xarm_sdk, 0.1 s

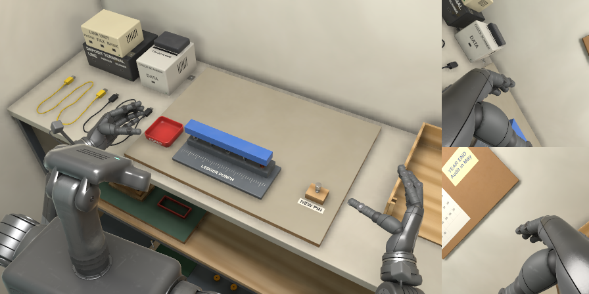R 411 -433 1130, 63 78 7, 72 -61 31, 96, tips 15 -12 123, 21 106 124, 4 106 125, -13 107 122, -28 104 102. L 480 187 1044, 53 -84 12, -85 -51 13, 96, tips 15 12 123, 21 -106 124, 4 -106 125, -13 -107 122, -28 -104 102. Base. Camera -206 -412 1876, 60 31 -74, 41 -91 -6
right.set_servo_cartesian([411.3, -432.8, 1130.4, 76.8, -71.1, 153.7])
right.set_gripper_position(850)
right.move_thumb(14.9, -12.0, 123.1)
right.move_index(21.1, 105.6, 124.2)
right.move_middle(3.9, 106.3, 125.3)
right.move_ring(-12.6, 106.7, 121.6)
right.move_little(-28.1, 104.4, 102.2)
left.set_servo_cartesian([479.7, 187.1, 1044.0, 47.5, -79.5, 74.1])
left.set_gripper_position(850)
left.move_thumb(15.0, 12.0, 123.1)
left.move_index(21.1, -105.6, 124.2)
left.move_middle(4.0, -106.2, 125.3)
left.move_ring(-12.6, -106.9, 121.5)
left.move_little(-28.1, -104.4, 102.2)
base.move(0.0, 0.0, 0.0)

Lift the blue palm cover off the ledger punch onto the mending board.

right.set_servo_cartesian([411.0, -431.7, 1130.8, 76.8, -71.1, 153.6])
left.set_servo_cartesian([479.5, 187.7, 1044.0, 47.4, -79.5, 74.1])
base.move(-1.3, 22.2, -5.0)
